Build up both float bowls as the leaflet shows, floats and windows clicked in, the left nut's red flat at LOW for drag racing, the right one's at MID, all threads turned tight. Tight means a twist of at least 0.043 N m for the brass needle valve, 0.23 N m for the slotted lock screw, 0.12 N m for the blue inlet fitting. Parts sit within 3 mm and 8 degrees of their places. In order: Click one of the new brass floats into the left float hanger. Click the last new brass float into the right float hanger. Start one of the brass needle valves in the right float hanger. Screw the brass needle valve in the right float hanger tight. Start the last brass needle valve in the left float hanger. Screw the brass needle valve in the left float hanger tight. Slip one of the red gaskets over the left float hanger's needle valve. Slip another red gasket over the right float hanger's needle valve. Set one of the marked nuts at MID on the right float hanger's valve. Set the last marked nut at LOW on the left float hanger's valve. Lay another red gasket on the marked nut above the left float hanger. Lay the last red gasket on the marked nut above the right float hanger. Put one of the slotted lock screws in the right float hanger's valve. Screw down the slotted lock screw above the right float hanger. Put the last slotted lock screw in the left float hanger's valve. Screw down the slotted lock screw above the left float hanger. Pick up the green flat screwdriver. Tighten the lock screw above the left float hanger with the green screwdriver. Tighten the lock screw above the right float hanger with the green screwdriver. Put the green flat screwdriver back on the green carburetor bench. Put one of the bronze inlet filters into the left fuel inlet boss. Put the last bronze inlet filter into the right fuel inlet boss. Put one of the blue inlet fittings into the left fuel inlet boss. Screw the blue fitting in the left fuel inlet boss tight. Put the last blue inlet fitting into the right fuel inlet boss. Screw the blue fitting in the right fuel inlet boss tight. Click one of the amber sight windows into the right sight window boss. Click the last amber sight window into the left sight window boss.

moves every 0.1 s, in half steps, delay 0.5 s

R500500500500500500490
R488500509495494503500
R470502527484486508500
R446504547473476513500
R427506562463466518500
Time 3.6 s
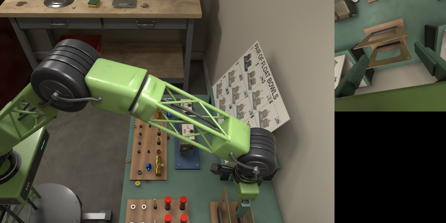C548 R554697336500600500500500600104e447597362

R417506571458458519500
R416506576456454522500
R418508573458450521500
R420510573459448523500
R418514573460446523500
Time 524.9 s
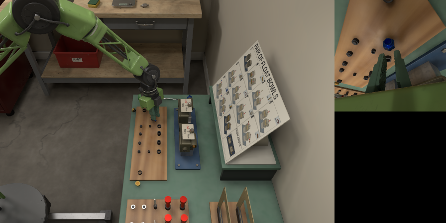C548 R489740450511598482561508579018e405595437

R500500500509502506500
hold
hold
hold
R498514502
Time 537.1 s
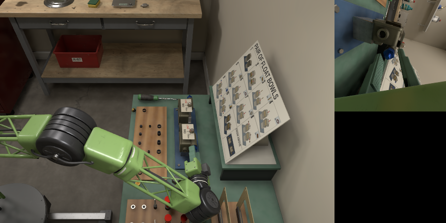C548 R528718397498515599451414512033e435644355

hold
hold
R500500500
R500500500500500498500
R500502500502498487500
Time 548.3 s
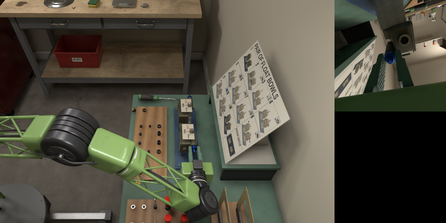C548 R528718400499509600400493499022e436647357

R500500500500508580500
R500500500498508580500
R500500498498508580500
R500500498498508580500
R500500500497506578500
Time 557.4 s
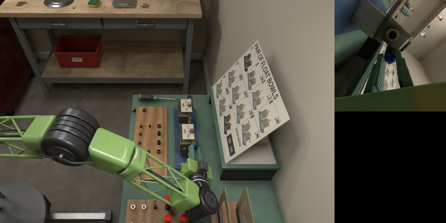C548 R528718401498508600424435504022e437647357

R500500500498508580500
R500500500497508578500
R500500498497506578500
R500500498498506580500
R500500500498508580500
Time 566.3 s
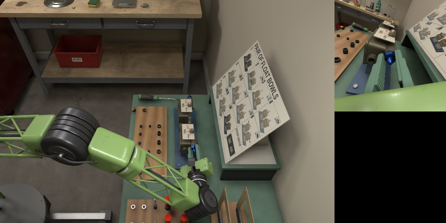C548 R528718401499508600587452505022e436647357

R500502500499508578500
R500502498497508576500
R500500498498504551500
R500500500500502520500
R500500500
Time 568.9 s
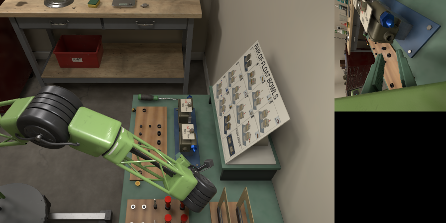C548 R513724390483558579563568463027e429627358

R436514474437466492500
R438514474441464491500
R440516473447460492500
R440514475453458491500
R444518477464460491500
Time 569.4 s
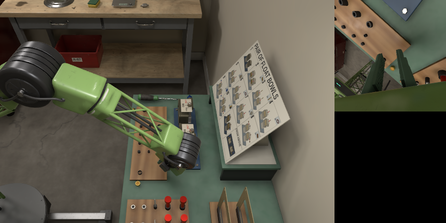C548 R495729382472593525572538442027e420606374

R453524479474466493500
R469532480483478497500
R485530485492490500500
R494520491
hold
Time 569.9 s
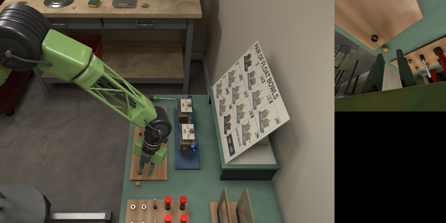C548 R479733375482594471592505461027e411592391

hold
hold
R499514496
R496528491
R498532488
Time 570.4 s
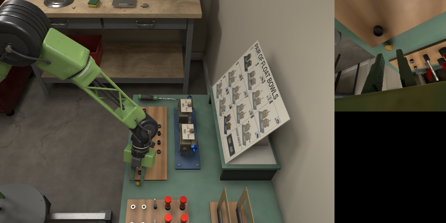C548 R473740370489591459597500474027e410590394

R498524490
R499512494
hold
hold
R500500500500500500483
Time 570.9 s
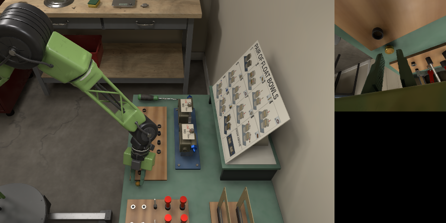C548 R472744369489591459597500474027e411592394

hold
hold
hold
hold
hold
hold
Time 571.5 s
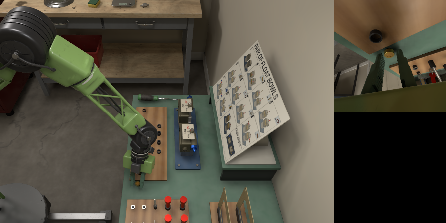C548 R472746368489591459597500474027e413594393

hold
R507478503502502502500
R515460505509504504500
R531464512520506510500
R549480521531510514500
R558488527544510514500
R561486529551508510500
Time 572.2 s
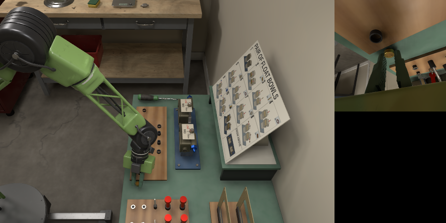C548 R472746368489591459597500474019e413594393

R563488528558504507500
R565488530566502503500
R565486530569500496500
R565484530571498490500
R563484530572496483500
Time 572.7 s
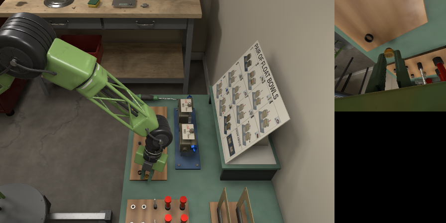C548 R482738372478596482594516470019e414596387

R562484526571496478500
R560482525570498474500
R558482523565500471500
R552484526557502470500
R541488531547502472500
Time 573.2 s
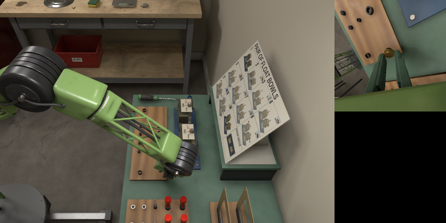C548 R498735380476592533593531482019e422609370

R527492533533502479500
R513498536516502491500
R504500530505502497500
hold
hold
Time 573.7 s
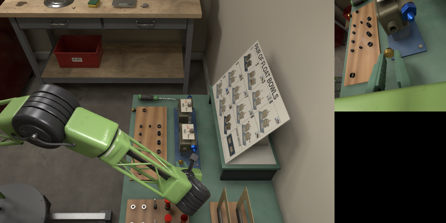C548 R516729388494555583599510501019e428626356

hold
hold
R499498504
R500498508500500498500
R500498510
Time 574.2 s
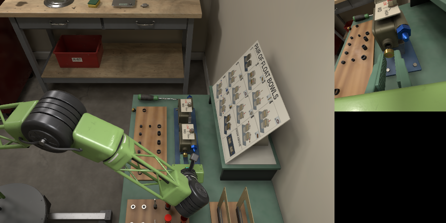C548 R520728395500542591600500500019e430631357

R500500510500500498500
R500500510
R500500510
R500500510
R500500512
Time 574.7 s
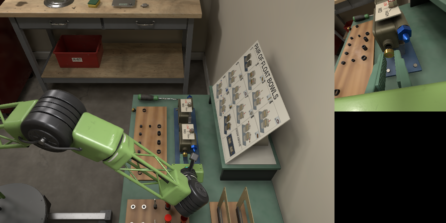C548 R520728396500542591600500500019e430630358

R500500500
hold
hold
hold
hold
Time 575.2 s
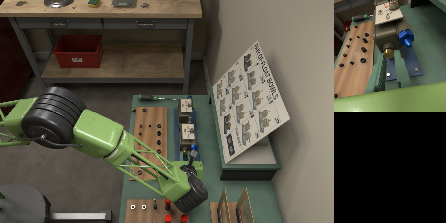C548 R520727398500542591600499500019e430629359

hold
hold
R499500506
R500500510
R499500515
R499500516
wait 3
R500502518
R501502524
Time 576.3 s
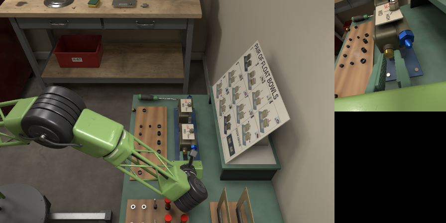C548 R520727399501542591600499500019e430629359

R501502526
hold
hold
R499502516
R500502508
R500502502
R500502498500500500510
R500502498500500500508
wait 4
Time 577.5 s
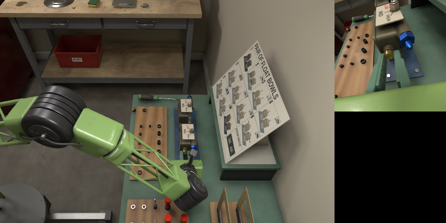C548 R520727399500542591600499500018e430629360

hold
R500500498
R501500496500500500484
hold
R500500500
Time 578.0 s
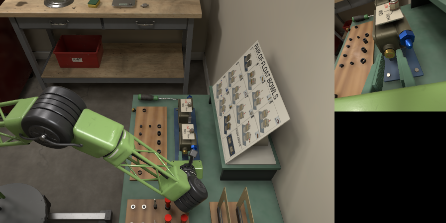C548 R519728399500542591600499500026e430629359

hold
hold
hold
R499500504
R500500510
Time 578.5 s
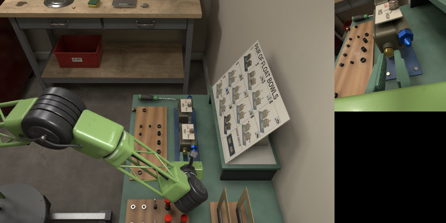C548 R520728398500542591600499500018e430629359

R501500514
R499500516
hold
R499500515
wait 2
R500500510
R499500506
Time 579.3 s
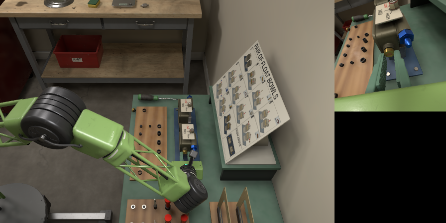C548 R520728398501543590600499500018e430629359

R498500500
R499500496
R499500496
R499500496
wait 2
R498500500
R498500502500500500510
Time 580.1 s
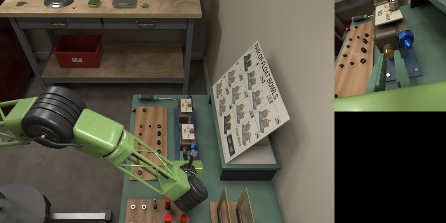C548 R520727399501542591600499500018e430629359

R498500500500500500508
hold
R500500500
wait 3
R494492479498500500500
R482486461494498501500
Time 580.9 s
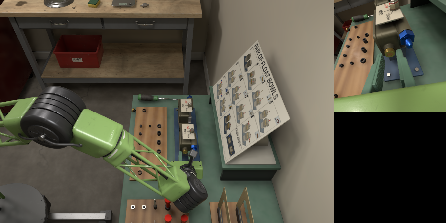C548 R519727398501542591600499500026e430629359

R450482475482498502500
R420484506470496502500
R413484544463490497500
R426498570458482494500
R439504592459478490500
R448500596462476485500
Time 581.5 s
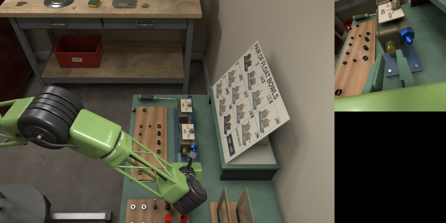C548 R518726394500544590600499500026e429627357

R452500595464472483500
R452502595466472482500
R450504594467472480500
R449506592469470480500
R447512592471468479500
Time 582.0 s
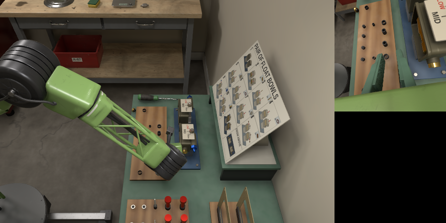C548 R498724407494571570599496512026e417601373

R442516589471466479500
R439518584475466478500
R437524582478466480500
R437526580480464480500
R439526580482464479500
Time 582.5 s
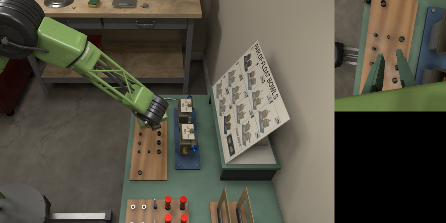C548 R484725434494590543590486540026e406586400

R448528568486468482500
R462534555491476487500
R480536535495486493500
R495534515
R501520504
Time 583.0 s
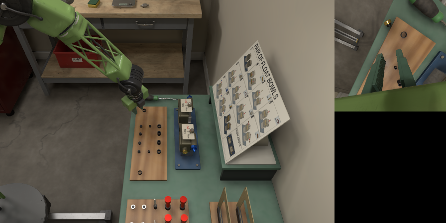C548 R467731457503598521568483571026e395579425

R500506500
hold
hold
hold
R503498495 B500500501
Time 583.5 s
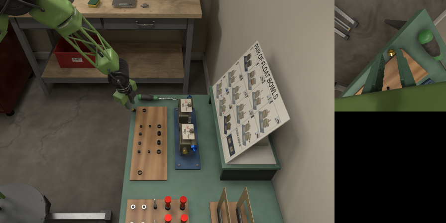C548 R458740470510599514551483584026e393581438

R507500486500502500500 B500500504
R510500478500504500500 B500500508
R511500471500504500500 B500500511
R513500463500504500500 B500500514
R516500454500506500500 B500500516
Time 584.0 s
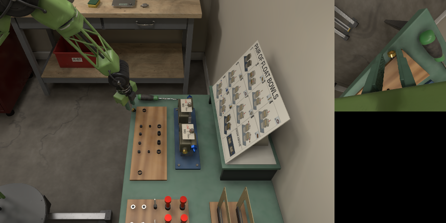C548 R458741470510598514551483584026e393582438

R518500450500508500500 B500500518
R522500446500508500500 B500500519
R522500442500508500500 B500500521
R523500441500508500500 B500500522
R522500441500508500500 B500500522
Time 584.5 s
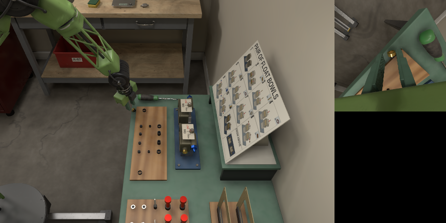C548 R458741470510598514551483584026e393582438

R523500440500510500500 B500500521
R522500444500508500500 B500500520
R519500447498508500500 B500500519
R518500453498506500500 B500500518
R517500460500506498500 B500500516
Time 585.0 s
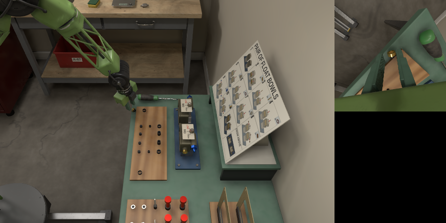C548 R458741470510598514551483584026e393581438

R514500466500506500500 B500500513
R510500472500504500500 B500500509
R506500482 B500500506
R502500492 B500500504
hold
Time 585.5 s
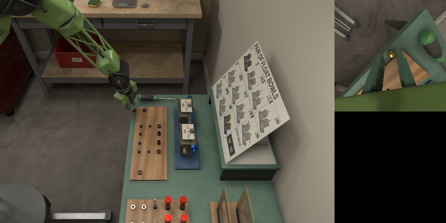C548 R458741470510599514551483584026e393581439

hold
hold
hold
R502514500
R504526500500502502500
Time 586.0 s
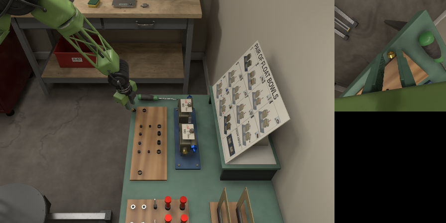C548 R458741471510598514551483585026e393581440

R504526502
R502518502
R502514502
R502514502
R500508502
hold
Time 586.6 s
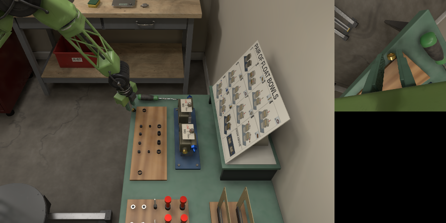C548 R458743471510598514551483584026e395583440

hold
R500500500500500500484
hold
hold
hold
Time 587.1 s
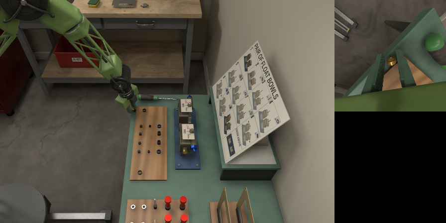C548 R459748471510599514551483584026e397586441

hold
hold
R506480500502502498500
R518460502504508492500
R550458505507524478500
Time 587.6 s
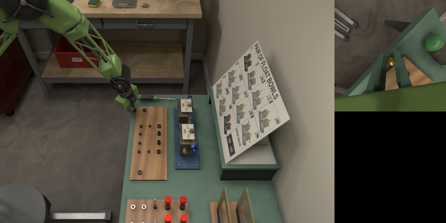C548 R459748471510599514551483584018e397586441

R586470510511538466500
R604476512515544458500
R608474511519546454500
R608472511521546454500
R608472511521546454500
R608472511523544453500
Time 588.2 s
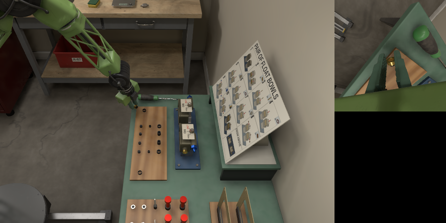C548 R464741472519597516557476579018e394583440

R606472511525542451500
R602474510525538453500
R592474506523534455500
R574478496521526460500
R554484483517518470500
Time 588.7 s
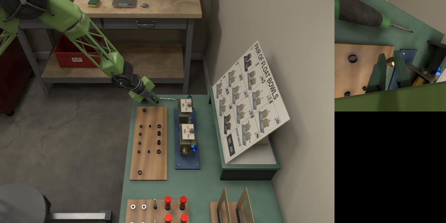C548 R494734475561578514567440543018e397587443

R531490475508510482500
R511498474502504492500
R500500482
hold
hold
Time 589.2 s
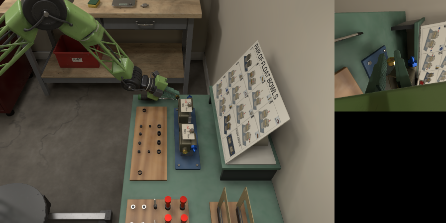C548 R519727476589545503545411506018e406601450

hold
hold
R500500496500502500500
R500500490500504500500
R500500490
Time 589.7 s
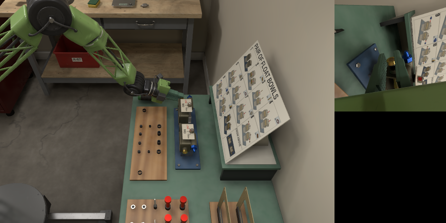C548 R523726471593538500538407500018e408603448

R500500490
R500500490
R500500490
R500500492
R500500492
R500500492
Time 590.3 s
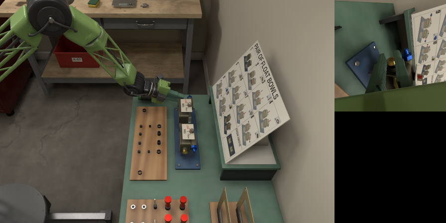C548 R523726470593538498538407500018e408603448

R500500500
hold
hold
hold
hold
